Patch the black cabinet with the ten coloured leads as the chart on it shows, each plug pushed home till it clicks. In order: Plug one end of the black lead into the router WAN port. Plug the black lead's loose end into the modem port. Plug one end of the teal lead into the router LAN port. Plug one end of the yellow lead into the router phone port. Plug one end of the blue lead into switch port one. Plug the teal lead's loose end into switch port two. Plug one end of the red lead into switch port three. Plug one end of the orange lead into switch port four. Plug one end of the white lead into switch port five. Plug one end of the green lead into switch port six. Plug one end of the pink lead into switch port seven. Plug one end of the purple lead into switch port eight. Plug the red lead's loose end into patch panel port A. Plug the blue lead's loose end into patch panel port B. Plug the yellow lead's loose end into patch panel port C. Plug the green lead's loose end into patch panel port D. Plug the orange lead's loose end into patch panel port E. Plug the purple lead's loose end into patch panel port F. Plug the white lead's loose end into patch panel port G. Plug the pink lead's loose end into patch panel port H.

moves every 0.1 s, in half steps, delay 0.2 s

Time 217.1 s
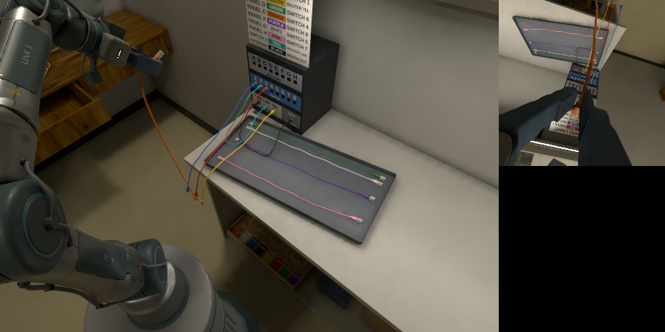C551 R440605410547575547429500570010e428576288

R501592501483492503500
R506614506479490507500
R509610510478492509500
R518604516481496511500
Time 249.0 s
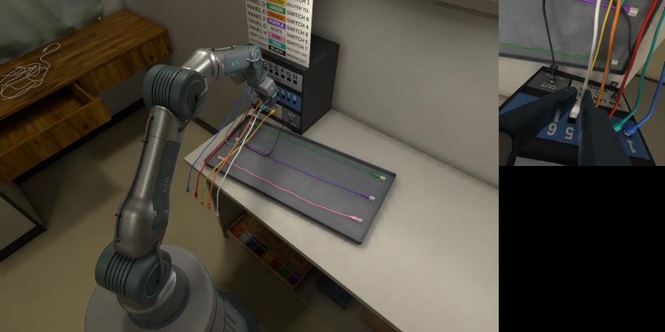C551 R506702487524593527428498569010e453607387

R507498504
R507496504
R507496504
R507496504
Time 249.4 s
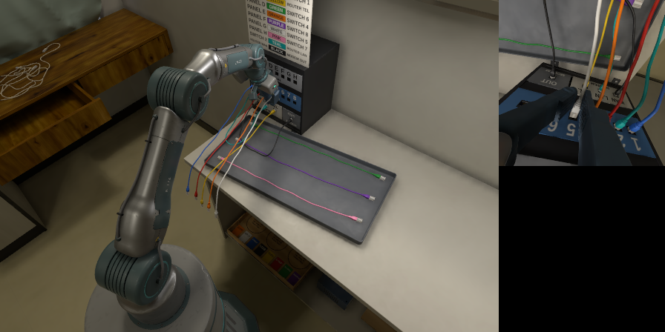C551 R507702489524593527428498569010e454610388

hold
hold
hold
hold
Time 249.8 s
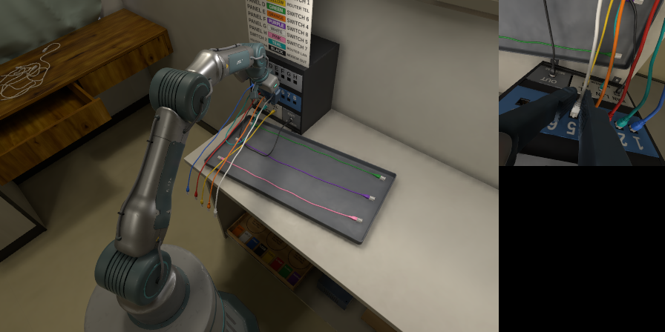C551 R508702490524593527428498569010e455611389

hold
R507496504
R511496509
R515496510
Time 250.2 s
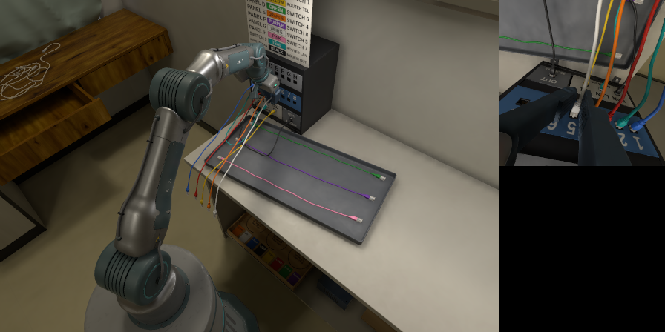C551 R508702490524593527428498569010e455611389

R517496512
hold
hold
hold
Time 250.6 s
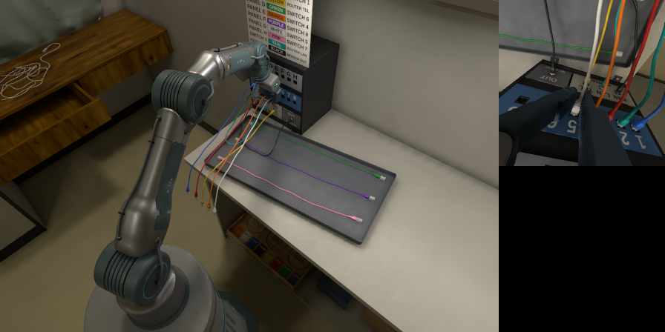C551 R509702491524593527428498569010e456613391

hold
hold
R514494509
R517494512
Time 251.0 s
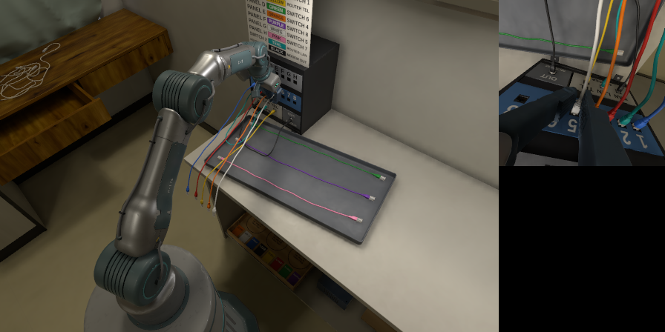C551 R510702492524593527428498569010e456613391

hold
hold
R508494503
R501494496
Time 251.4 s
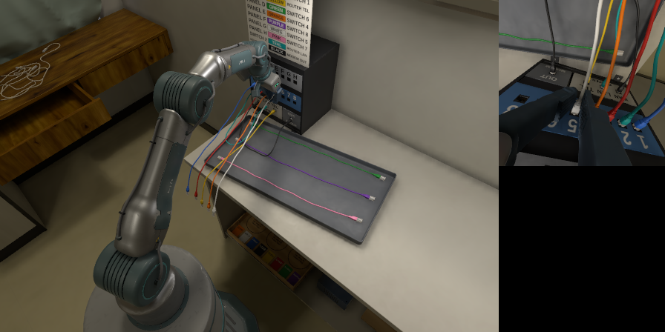C551 R510702492523594526428498569010e457615392

R500494494
hold
hold
R501494496500500500510
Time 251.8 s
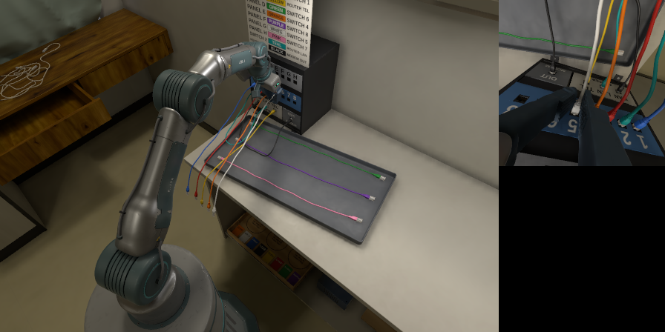C551 R510702492523593527428498569010e456613391

R501494496500500500506
hold
hold
R500492494
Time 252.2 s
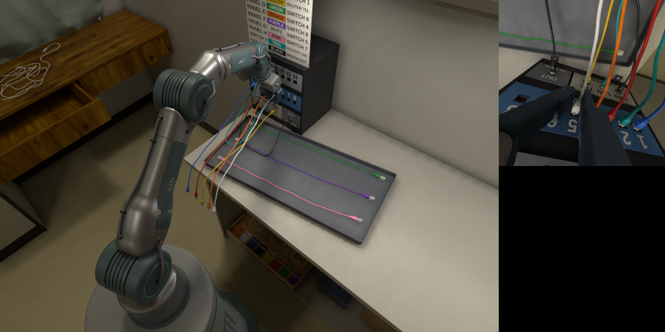C551 R510702492523593527427498569019e456613391

R496484493
R493472490
R488450484
R482434473500502500500
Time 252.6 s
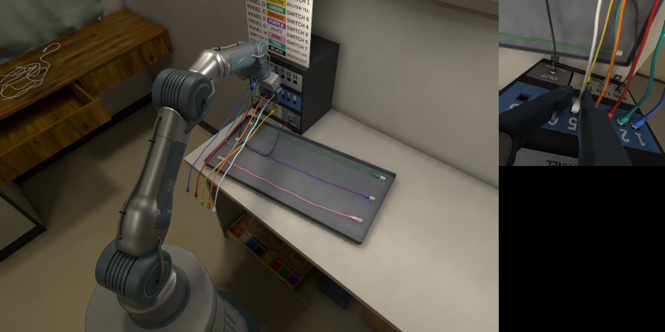C551 R509700491523593527427498569016e456612390

R474438436494504503500
R472456399487506504500
R476470375483508506500
R485480371483510506500
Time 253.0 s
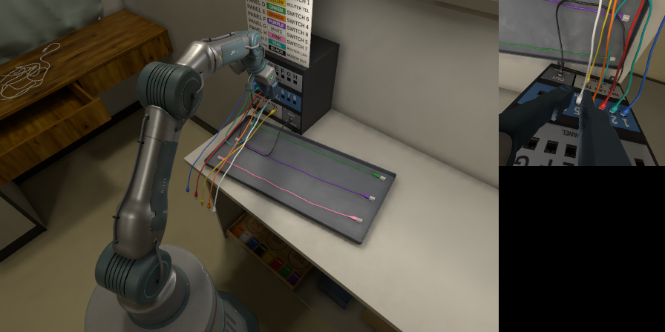C551 R505689482523594524429499570016e452603383

R507486375483518503500
R534492386484526499500
R571504411486534495500
R603514434489540491500
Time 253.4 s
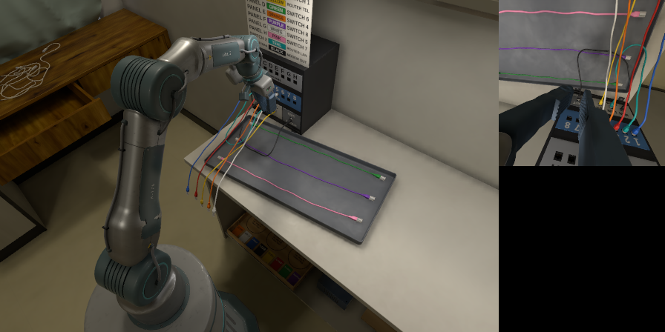C551 R504685456523597512436506577016e448591369

R618524449491540489500
R619528452494540487500
R618530452495540484500
R618530452495540482500
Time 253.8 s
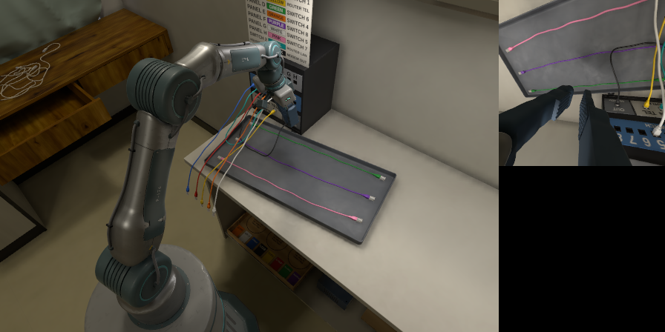C551 R525689443530595498460515590016e455592368

R617534454497538480500
R617536455498538479500
R617538455498540475500
R614542455498540471500
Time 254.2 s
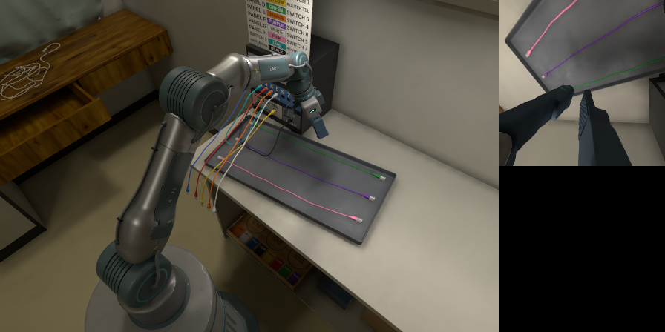C551 R550696433539591485489520597016e466601372

R612544455501540468500
R609544454503540464500
R597546456504538460500
R583546460504534459500
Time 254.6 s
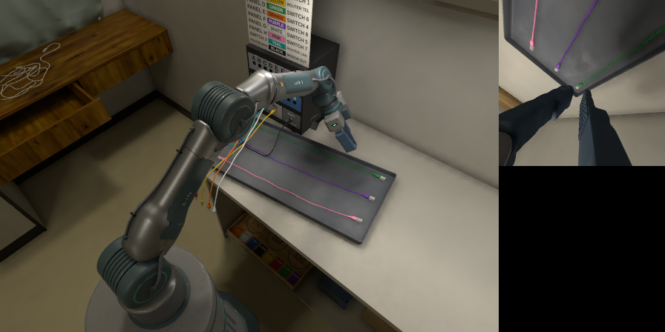C551 R574705424549582472522520596016e478614377

R570546465505530458500
R561548468506526458500
R554550473506522458500
R547544477506518460500
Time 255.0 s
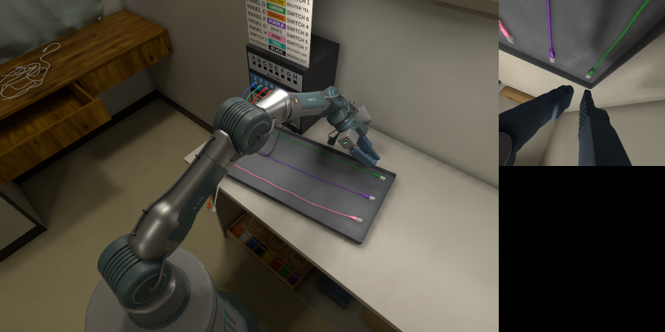C551 R591715416562568460549507587016e487628380

R526530485505510475500
R508512494503504487500
R500498497
hold
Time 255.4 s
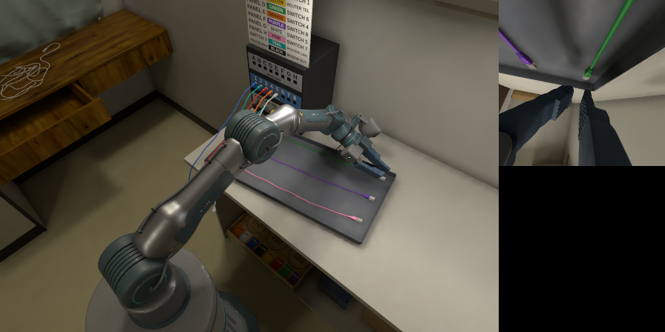C551 R599723412570555455558492581016e492640383

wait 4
R497498500
hold
R497498500
hold
hold
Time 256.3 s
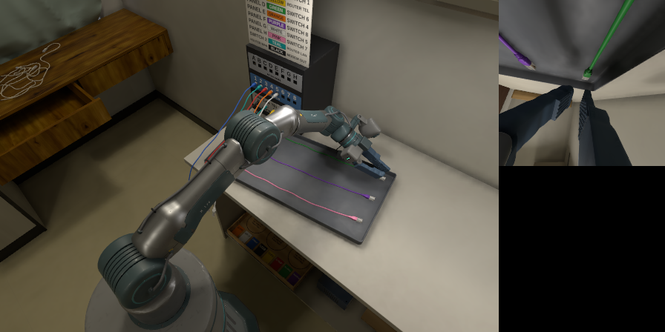C551 R599723412571554455558491581016e492641383

R501512504503500497500
R504524507506500497500
R503526506
R501518501501498499500
R499514499
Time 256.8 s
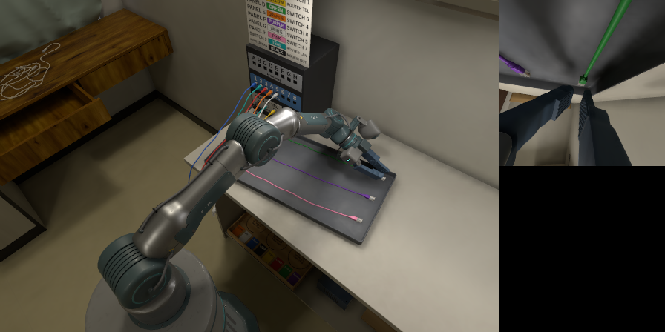C551 R599727413572554456558489581016e492644384

R499510499501500499500
R499504499507500496500
R497502497511500491500
R496500496510500492500
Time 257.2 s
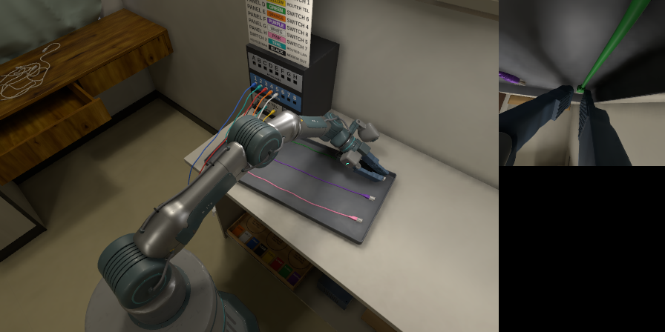C551 R600730413572554457558487581016e493646384

hold
hold
R498500499500500500493
hold
hold
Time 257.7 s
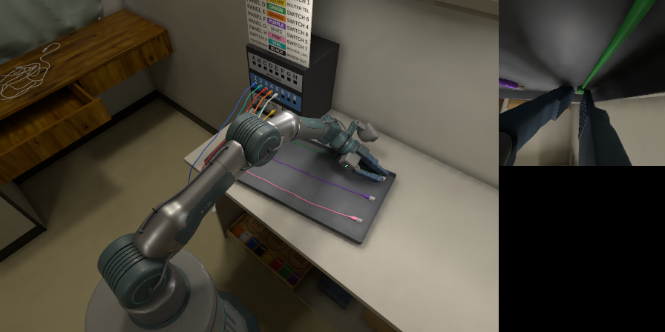C551 R599730413575553460557481580015e492643384

hold
hold
R497492498
R497482498
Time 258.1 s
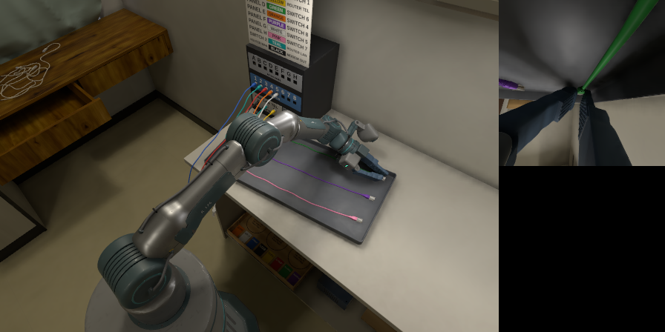C551 R599730413575553460557481580010e492644384

R500470497
R500468497
R498478499
hold
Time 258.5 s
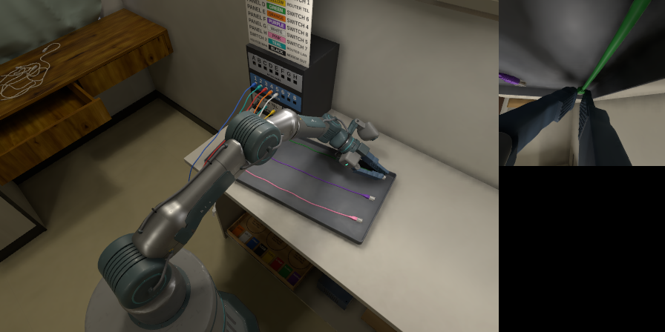C551 R599728413575553460557481580010e492641383

R498496499
hold
hold
hold
R507488480
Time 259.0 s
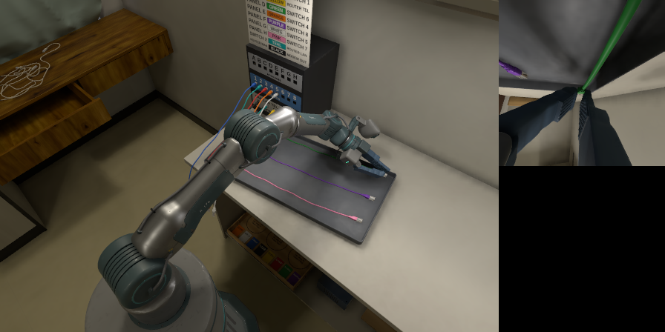C551 R599725413575553460557481580010e491640383

R517480458500502500500
R527480442502506501500
R528492441500508503500
R531498438500508500500
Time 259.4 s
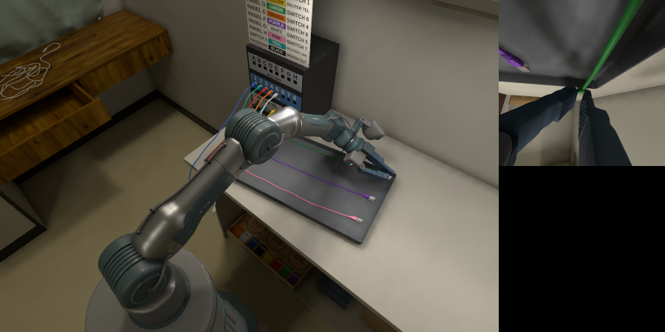C551 R602723407574553459558481579010e492638380

R528500441498508499500
R519500455500506500500
R511502469
R506506480
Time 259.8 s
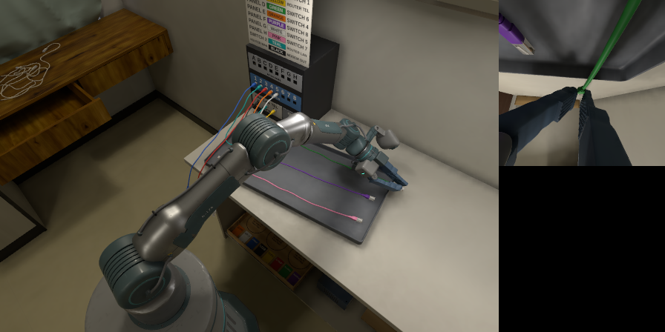C551 R609723395571554455562481576010e497637375

R504510486498500499509
R500508493
hold
hold
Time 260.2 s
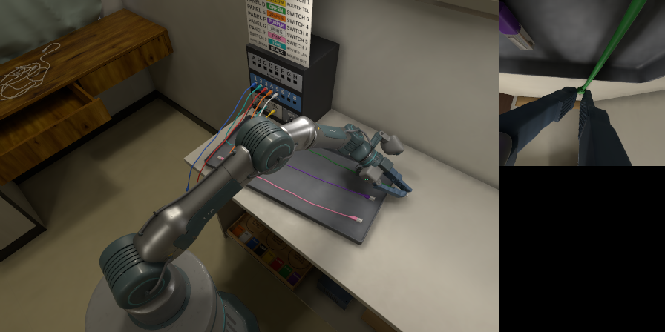C551 R610725391571554454563481576014e499638373

R498496499502500501500
R494502501503504514500
R492508504505508528500
R490512507509508536500
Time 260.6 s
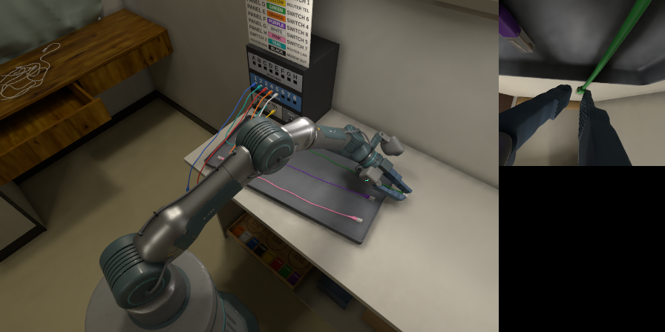C551 R610726391570555454563482575019e499638373

R490512507513504535500
R488510508515500536500
R489508509518498534500
R489510509520494532500
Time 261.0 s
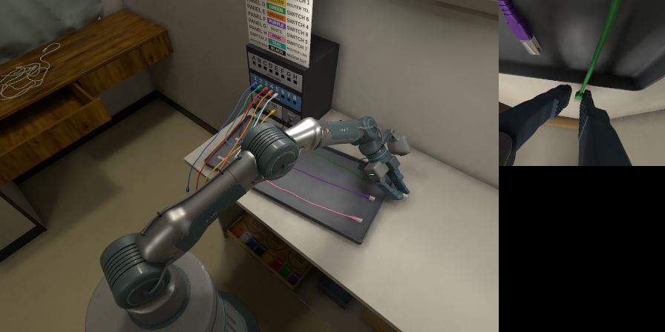C551 R609729393552573456570493572019e501642372

R489510509520492531500
R490506507521490530500
R491506508522488526500
R494502505515492516500
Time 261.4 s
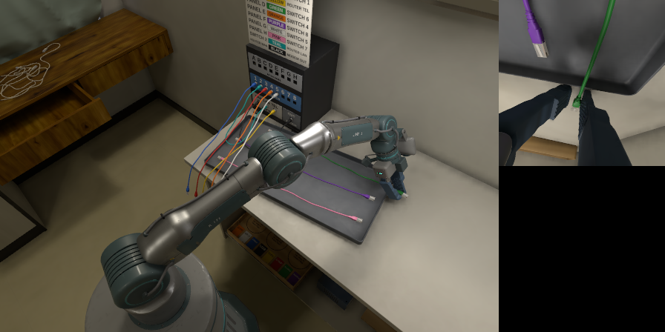C551 R607731395534589469567500574019e505645368

hold
hold
hold
hold
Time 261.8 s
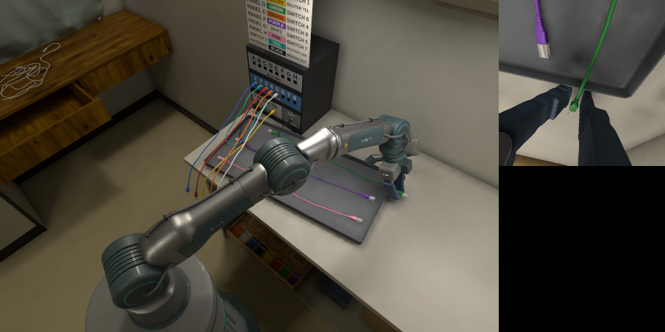C551 R606732396526594478564500577019e508648365

R496498498
R496498498
R495498497497506497500
R492498496496510495481
R492498499496508495500
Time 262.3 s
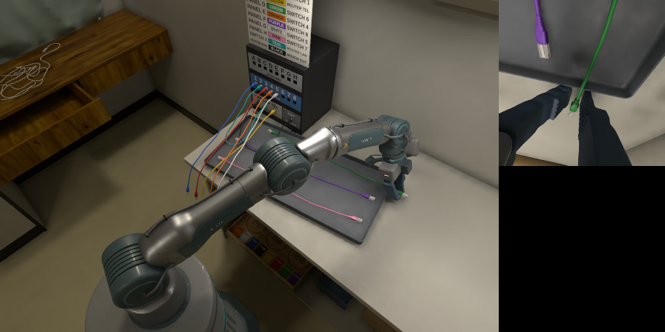C551 R606732396527594478564500577019e508648365

hold
R496496498
hold
hold
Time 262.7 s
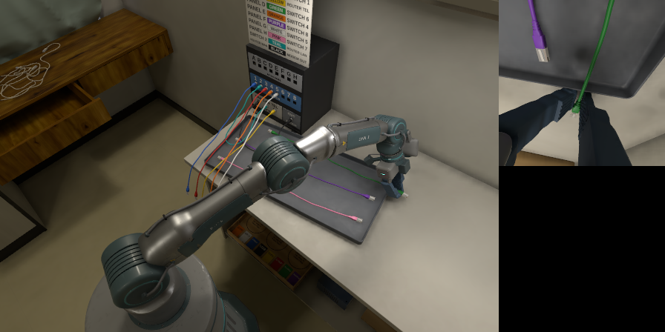C551 R606732395528593475568500574010e507648366

R496494498
R494474500
R494450500
R491432502
R489424502500498500500
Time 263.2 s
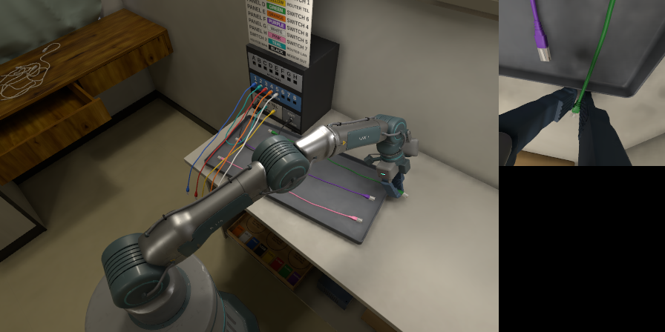C551 R606731395528593475568500574010e507646365

R476412503500494500500
R463400504500492500500
R451396506499490501500
R448402507498490501500
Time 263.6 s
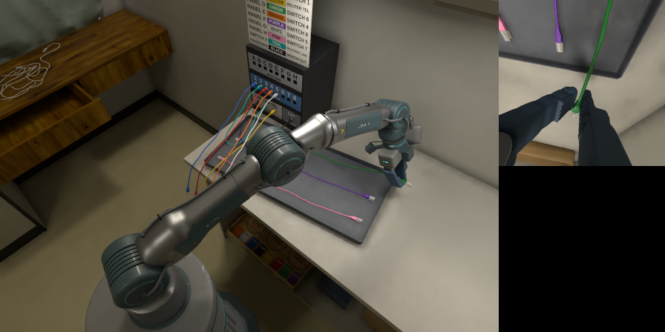C551 R604715396528593475566500575010e504636364

R444406507498490501500
R442404507500490500500
R440404507499490498500
R439406507499490498500
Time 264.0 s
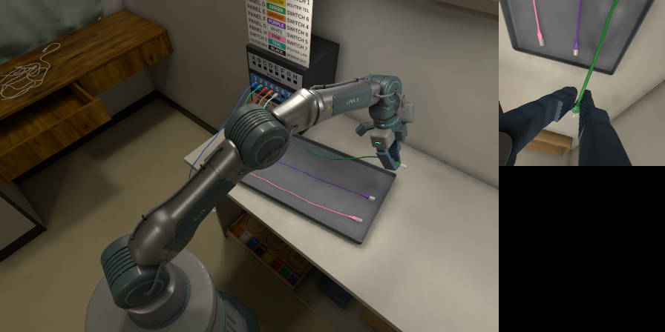C551 R593695398530593477560500580010e494617362

R437408507500488497500
R437408506501488497500
R438408504502488496500
R438410505502488496500
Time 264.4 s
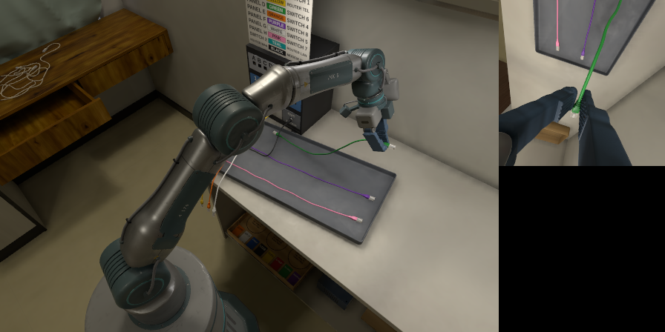C551 R581675400534592480553499585010e481602358

R438410504502486496500
R436412504502486495500
R434412503503486494500
R432412502504484494500
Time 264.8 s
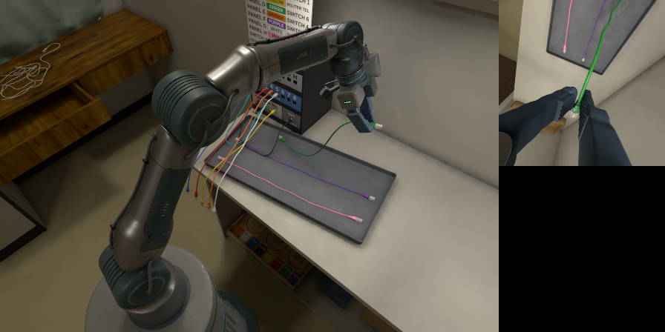C551 R568656401539591485545496589010e468589352

R431414504503484492500
R431416502503484492500
R426420500503482492500
R422422498503482492500
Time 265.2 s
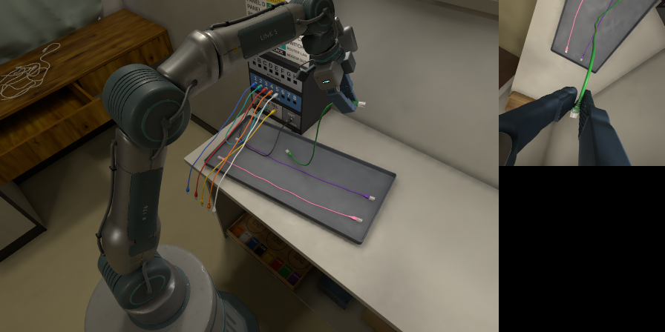C551 R554638402545589492534492594010e453580344

R419426498502480493500
R417430497502480493500
R413436493502478491500
R409442489500476492500
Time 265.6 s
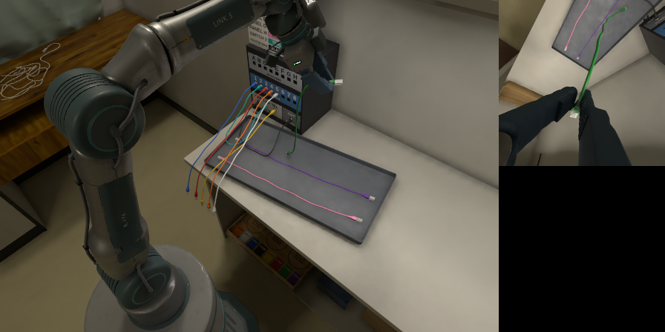C551 R538621402552586500520488597010e439574333

R407446482500476492500
R407452476501476494500
R406456470501476494500
R406460468501476492500
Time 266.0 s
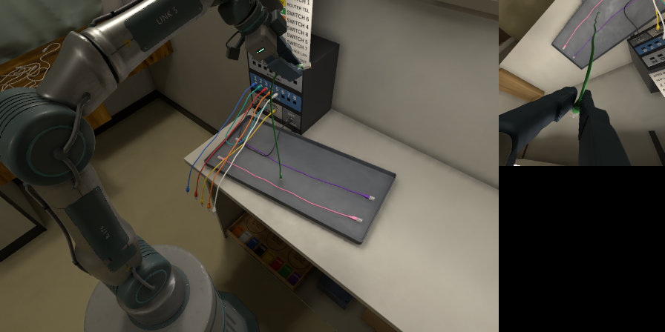C551 R519609400557582510502487599010e425572319

R403464469502474492500
R402466470502470492500
R401474476501468492500
R403482482499466492500
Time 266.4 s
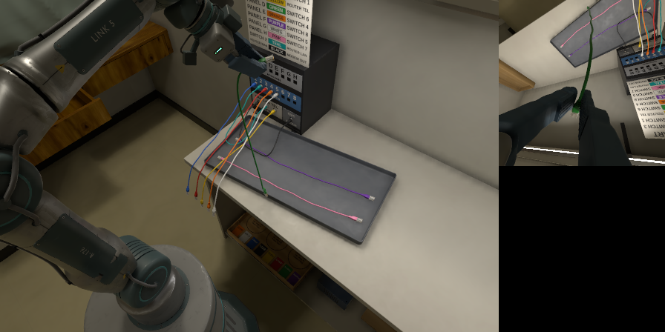C551 R499600394559578521483486598010e413573301

R408494493498464491500
R413504500496464493500
R418518506493464496500
R423528508491464496500
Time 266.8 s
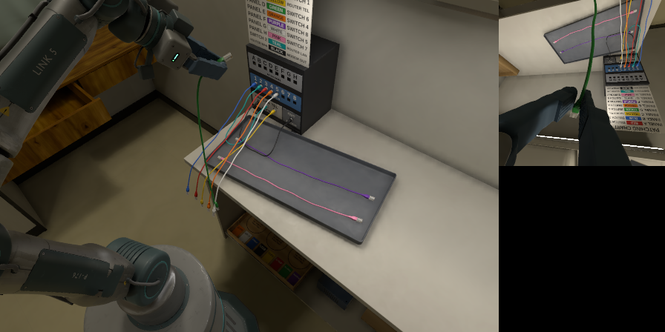C551 R479596391558573536458489590010e410578282

R425536513488464496500
R432536513488466497500
R457524510491478498500
hold
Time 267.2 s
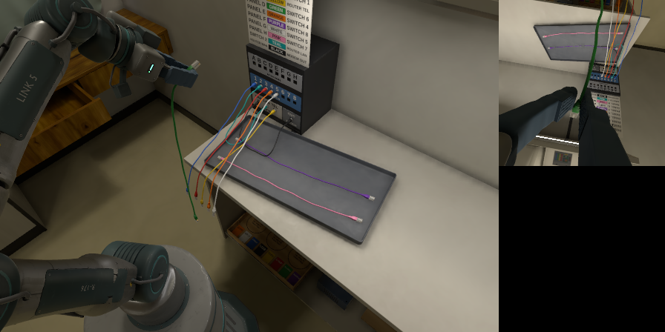C551 R462601392551573546436497577010e416581272

hold
hold
hold
hold
